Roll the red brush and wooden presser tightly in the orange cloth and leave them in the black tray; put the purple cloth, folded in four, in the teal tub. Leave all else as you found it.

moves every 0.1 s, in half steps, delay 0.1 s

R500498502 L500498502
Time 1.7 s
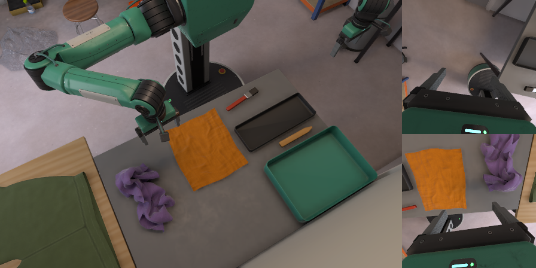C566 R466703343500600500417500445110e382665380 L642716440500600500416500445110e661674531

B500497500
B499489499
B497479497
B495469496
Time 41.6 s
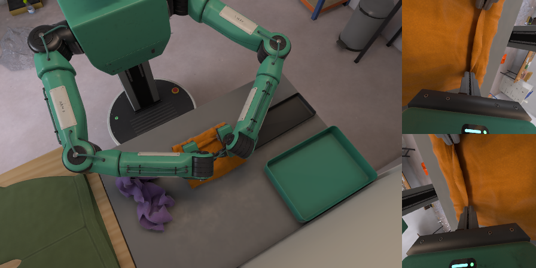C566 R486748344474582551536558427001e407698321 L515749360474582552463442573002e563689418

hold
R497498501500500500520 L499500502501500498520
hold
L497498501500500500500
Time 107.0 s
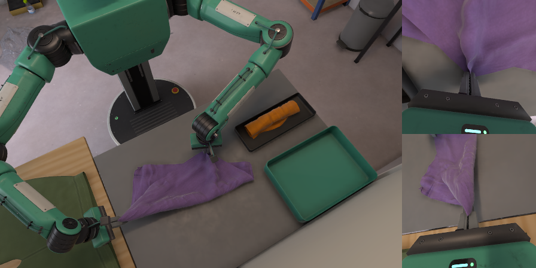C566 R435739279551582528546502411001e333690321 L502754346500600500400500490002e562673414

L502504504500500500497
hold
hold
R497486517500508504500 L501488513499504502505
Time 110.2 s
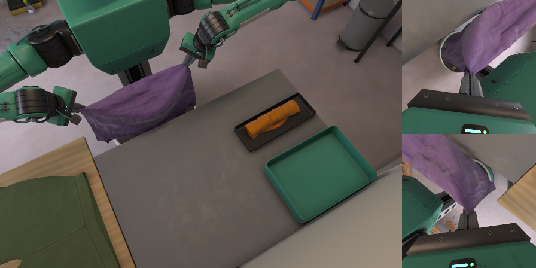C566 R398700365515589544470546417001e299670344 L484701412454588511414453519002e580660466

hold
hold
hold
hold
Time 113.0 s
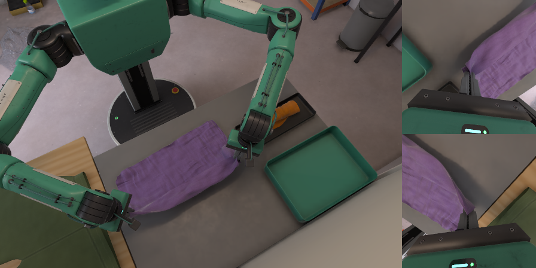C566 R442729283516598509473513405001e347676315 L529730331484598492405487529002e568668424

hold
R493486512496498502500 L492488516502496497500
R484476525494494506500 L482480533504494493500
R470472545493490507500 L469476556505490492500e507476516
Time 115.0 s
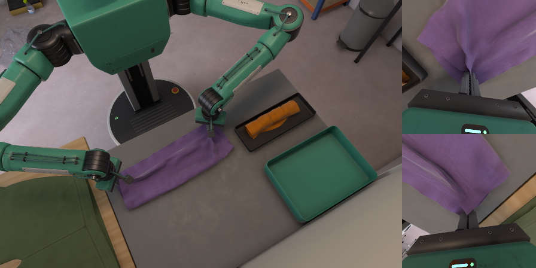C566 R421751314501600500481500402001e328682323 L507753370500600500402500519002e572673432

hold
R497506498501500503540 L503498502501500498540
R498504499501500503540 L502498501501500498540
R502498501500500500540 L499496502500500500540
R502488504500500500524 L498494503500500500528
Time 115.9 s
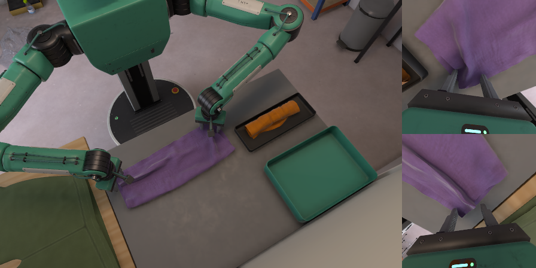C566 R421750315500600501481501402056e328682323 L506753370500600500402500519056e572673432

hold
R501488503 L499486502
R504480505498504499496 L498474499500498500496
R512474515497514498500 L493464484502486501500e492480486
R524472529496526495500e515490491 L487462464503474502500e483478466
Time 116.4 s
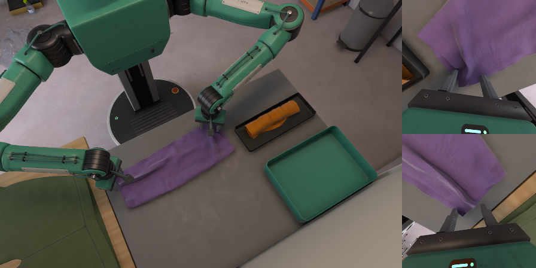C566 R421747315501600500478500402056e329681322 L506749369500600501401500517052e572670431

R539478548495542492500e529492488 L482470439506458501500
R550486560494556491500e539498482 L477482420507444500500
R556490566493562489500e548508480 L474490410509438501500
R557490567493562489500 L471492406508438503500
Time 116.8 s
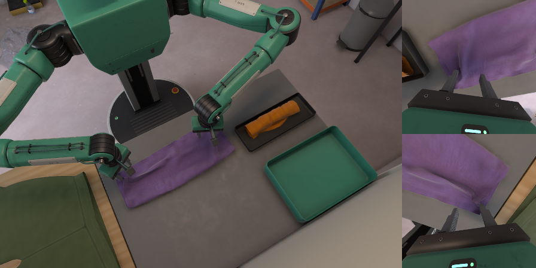C566 R429744324505600495451498413052e334680320 L502744357498600505401499487052e566668421

R560494566494554491500 L467494409504446500500
R568500561495544492500 L463500413503458499500
R580506557499528494500 L456510416502476501500
R584512550499512497500e611514485 L451518420500490500500e432520431
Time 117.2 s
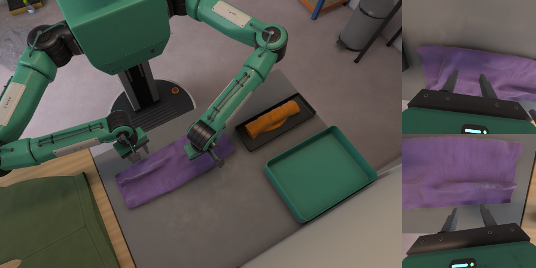C566 R445743340509599488418500442052e357684314 L494743334495599509415500447052e550671401

R579520543 L452524430e429520439
R565526536 L460528444e440524453
R539530524 L474532467
R519530512 L488532485
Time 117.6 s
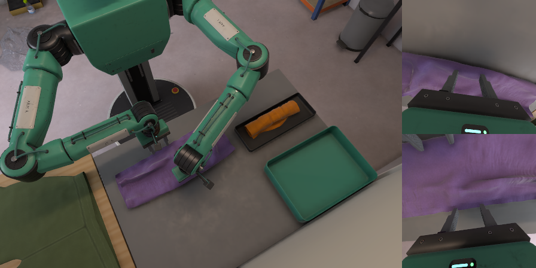C566 R461748349509599487417500445052e375688313 L484749319494599510417501444052e537676390

R507520504 L498522496
R501510503 L499512502
R499504502
L501502503
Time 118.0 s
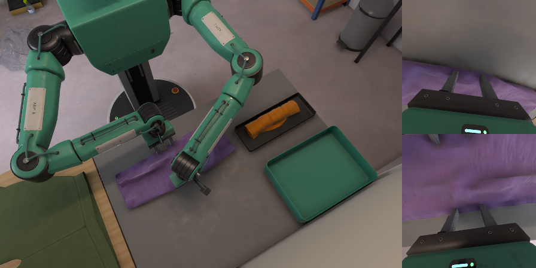C566 R463752349509599487417500445052e375690314 L483754318494599509417500445052e536678390

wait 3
R500502500 L501504503
R500504500
R500506500
L501506503
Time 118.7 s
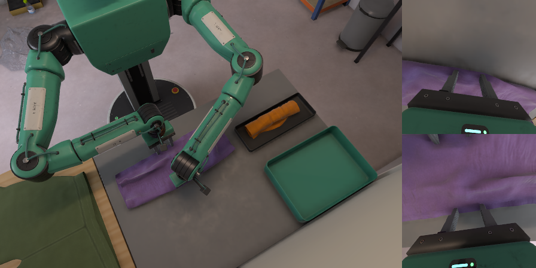C566 R463753349509599487417501444052e375690314 L483754318494599509417500445052e536678390

hold
R500504500500500500495 L501506503502500501495
hold
R500504500500500500495 L501506503500500500495
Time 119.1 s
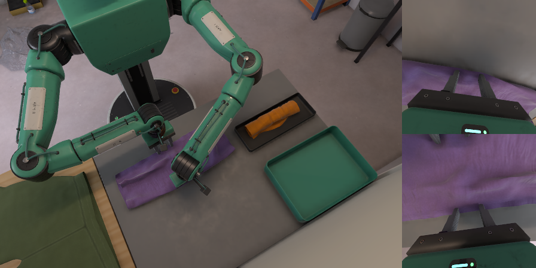C566 R463753349509599487417500444047e375690314 L483754318494599509417500444047e536678390

hold
R499504502500500500495 L501504503500500500495
hold
R501504503500500500495 L501504503500500500495
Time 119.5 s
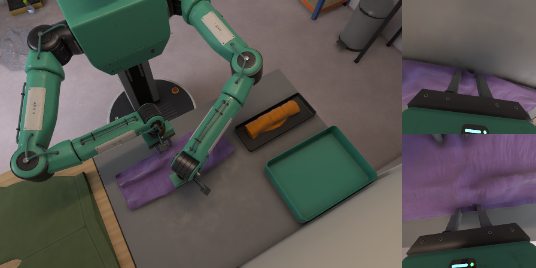C566 R463753349509599487417500444038e375690314 L483754318494599509417500444037e536678390

hold
R499504502500500500495 L500506504500500500495
hold
R499504502500500500495 L501504503502502501495
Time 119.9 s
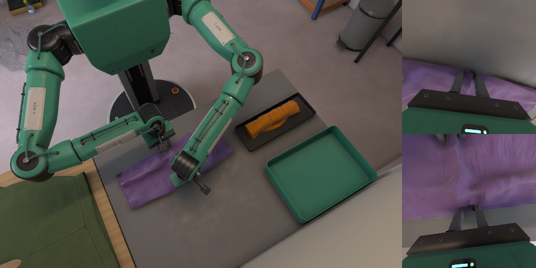C566 R463753349509599487417500444028e375690314 L483754318494599509417500444028e536678390

hold
R499506502500500500495 L501504503500500500495
L501506503
R501504503502502501495 L501506503500500500495
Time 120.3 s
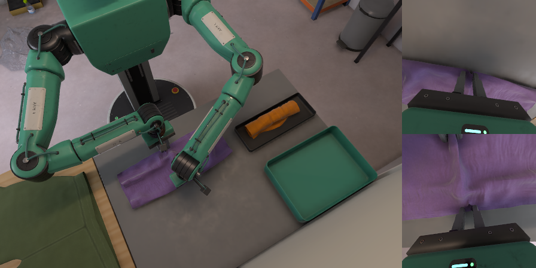C566 R462753349509599487417500444019e375690314 L483754318494599509417500444018e536678390

hold
R501504503500500500496 L501504503500500500496
hold
R501506503500500500497 L501504503500500500497
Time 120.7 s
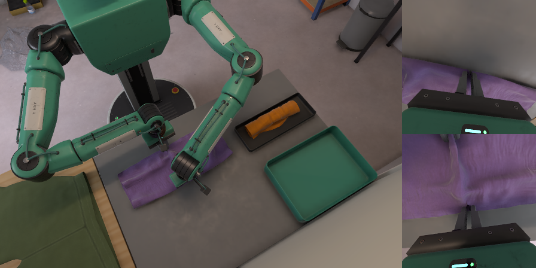C566 R463753349509599487417500445010e375690314 L483754318494599509417500444011e536678390

R501504503
R499504502500500500497 L501506503
hold
L501504503500502500497
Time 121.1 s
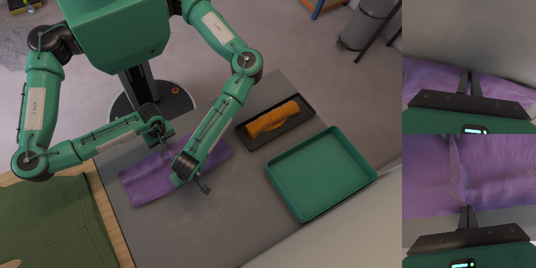C566 R463753349509599487417500445001e376690314 L483754318494599509417500444008e536678390

hold
L501504503502500501497
R501504503500500500505
L499506502500500500500
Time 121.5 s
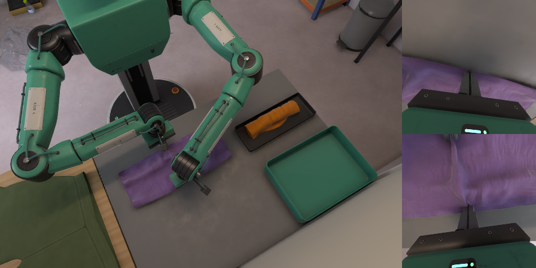C566 R463753349509599487417500445001e375690314 L483754318494599509417500444002e536678390

L501506503500500500505
hold
hold
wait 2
R499484502 L501484503
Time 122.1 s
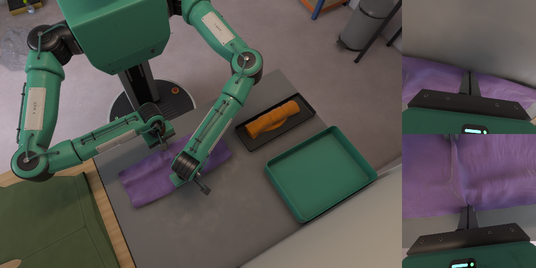C566 R463753349509599486417500445001e376690314 L483754318494599509417500444002e536678390

R500460500 L500460504
R502434501 L498432503
R500422504 L498420503e500460500
R499430502 L501428503e501462503
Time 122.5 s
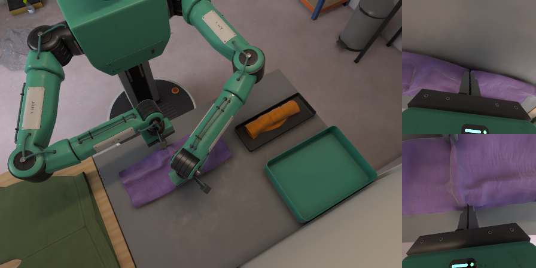C566 R463745349509599487417500445001e375686313 L483746318494599509417500444002e537674390

R500448500 L501446503e501474503
R501472503 L501472503
R501490503
L499498502
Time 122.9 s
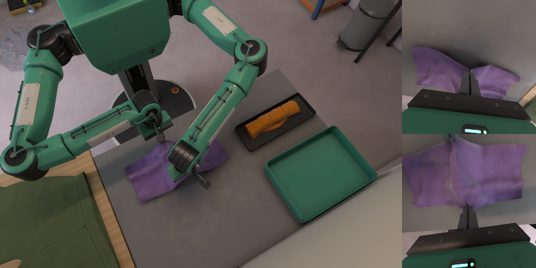C566 R463733349509599487417500445001e376680313 L483734318494599509417500444002e538668391

L499498502
hold
R501498503
hold
L502500504
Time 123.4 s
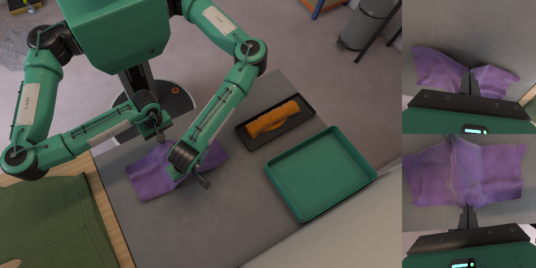C566 R463733349509599487417500445001e376680313 L483734318494599509417500444002e538668391

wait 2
R501500503
hold
R502488501 L500484500
R503466499 L502462501498502499500
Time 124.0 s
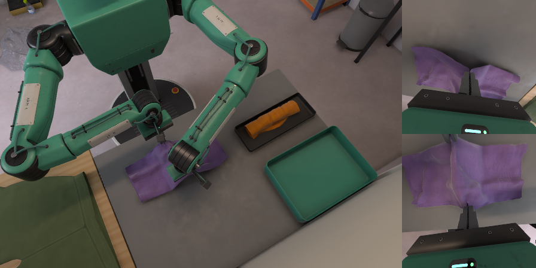C566 R463733349509599487417500445001e376680313 L483734318494599509417500444002e538668391

R505440496 L503434502
R509414494e507450500 L507408500497500501500e496456502
R513398491e511440502 L510394495498500499500e491446504
R515390491498500499500 L513390491497502498500e487448501
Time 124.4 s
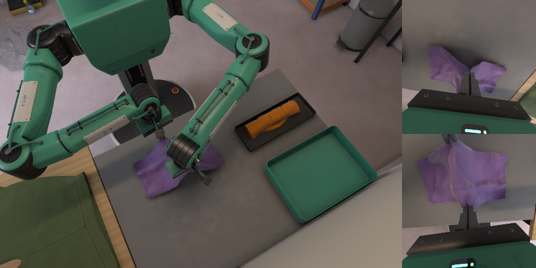C566 R464718347509599487417500445001e377669313 L485718318495600508417500445002e538657393

R522396483495502497500 L519396481495502497500e485454502
R534408472493504496500 L532406471493502496500e479460496
R549424460492504495500 L544422459492504495500e477468495
R563442448488504493500 L556442448488504493500e475478491
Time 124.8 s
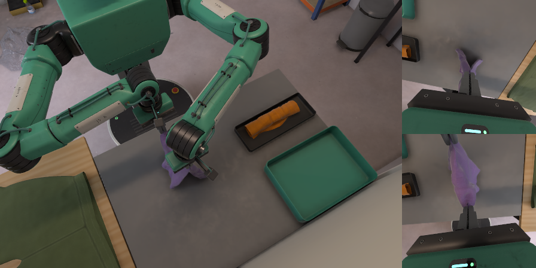C566 R471696342511598483416500446001e382658314 L490696312497600504416500446002e534648393

R572466441485504493500 L564466439486506492500e472490487
R575488441485506493500 L569488435486506492500
R572504441485506490500 L570502433486506492500
R568512444485506490500 L567514434485504490500
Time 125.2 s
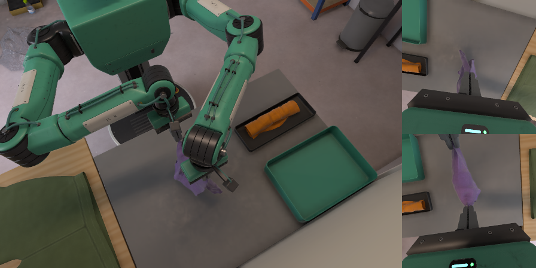C566 R484690331514596475414499449001e390655316 L503690300502600496414500450002e530646391

R557514453488504493500 L557516443486504492500
R545512467490502494500 L544514457490504494500
R527508479493502496500 L529510473493502496500
L511504490
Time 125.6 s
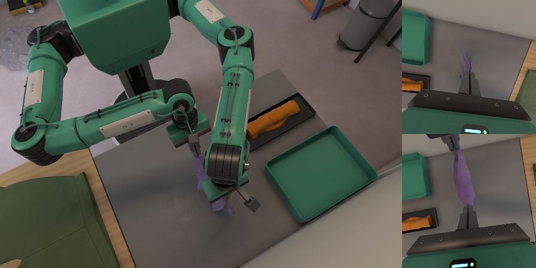C566 R498692320518592466412500452001e398657317 L516693286507599488412500452002e523651386

hold
hold
R501500503
Re502496501 B501503500
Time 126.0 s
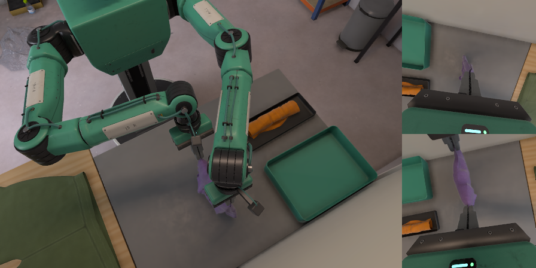C566 R499693319519592465412500452001e398657318 L517693285508599486412500453002e522652385

B505510500
B509520499
B514530499
B518539499
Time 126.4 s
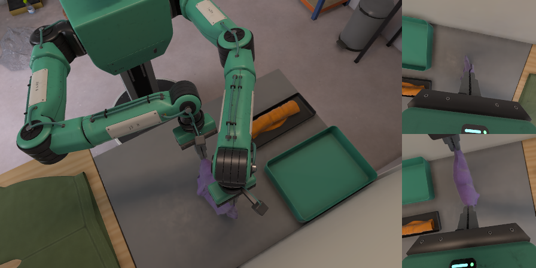C566 R505693319519592465412500452001e407657319 L523693285508599486412501453002e531652386

B521547499
B524552499
B526556499
B526558499
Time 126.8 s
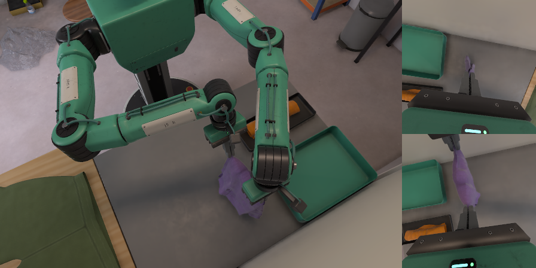C566 R525693321519592465412500453001e425656320 L543694287507599486412500453002e549652387

B526558498
B525554499
B523550499
B520545499
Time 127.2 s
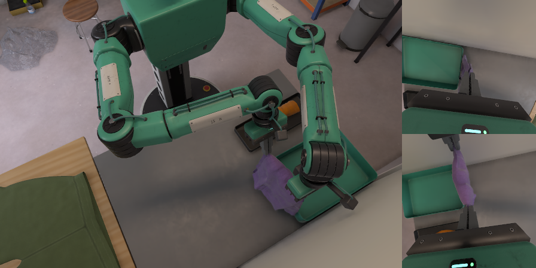C566 R556693323518592465412500453001e458656323 L574694288507599486412500453002e583651389

B517538499
B513528500
B508517500
B503507500
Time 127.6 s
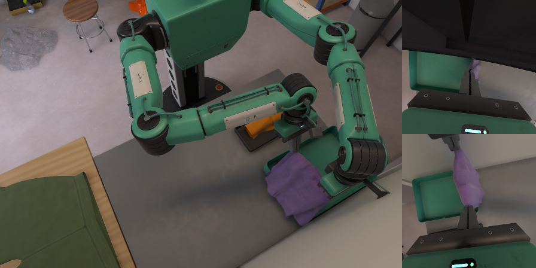C566 R572693324518592465412500453001e470656324 L590694289507599486411500454002e595651390

hold
hold
hold
hold
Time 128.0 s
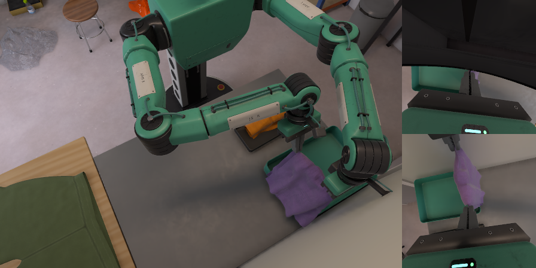C566 R572693324519592465412500453001e472656324 L590693290508599486411500454002e597651390

hold
hold
hold
hold
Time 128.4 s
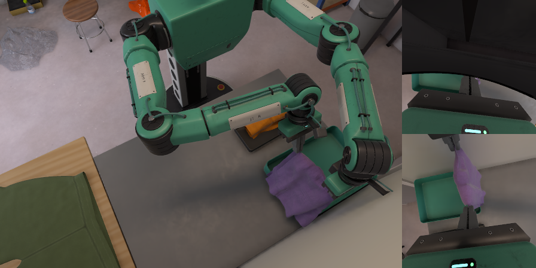C566 R573693324518592465412500453001e472656324 L591694289507599486411500454002e597651390

R515516509 L516516512
R534536521 L536538522
R552554530 L554556531
R562564536498500499500 L562566536
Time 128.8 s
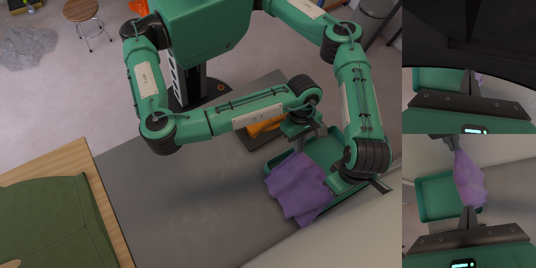C566 R578699326518592465412500453001e479660325 L596699292508599486411500454002e606655394

R565570540 L566570538500498500500
R563570539e564534525 L565572540e556534532
R562568536 L565572540e550532533
R562568536 L564570537
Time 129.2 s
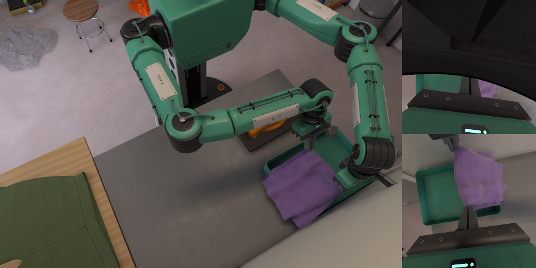C566 R591713333518592465412500453001e490666329 L609714299508599486412500453002e617661400

R561566535498498499500 L561566535
R556562534 L559562534
R555558533499500497500 L557560533
R554558531e552534541 L552556530
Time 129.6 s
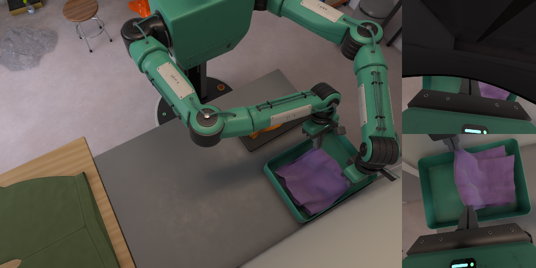C566 R605728341519592464412499453001e504674337 L623729307507599486412500453002e628668408

R549556530e553528544 L549556530
R546552528 L546552528
R539546524 L541546525e512526515
R531538519 L532538520e507516511
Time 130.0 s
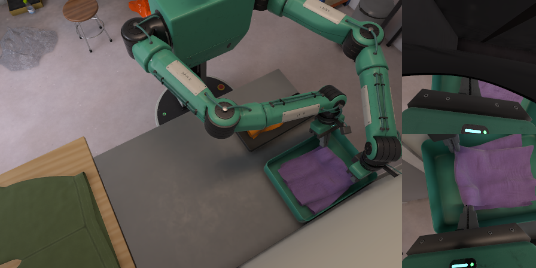C566 R617741348519591464412500453001e515681346 L635742313507599486412500453002e633675414

R522530514 L523530516
R515520509 L514520511
R506508506 L507508504
L501500503
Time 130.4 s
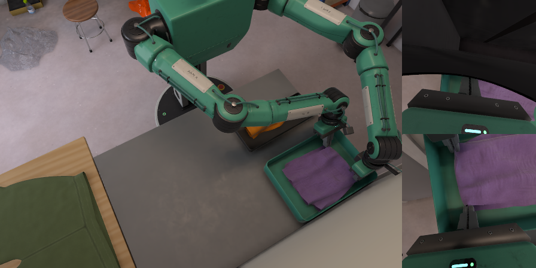C566 R623749351519591464412500453001e521686352 L641750316507599486412500453002e635678417

R497498501 L497498501
hold
R497498501500500500538 L497498501500500500538
hold
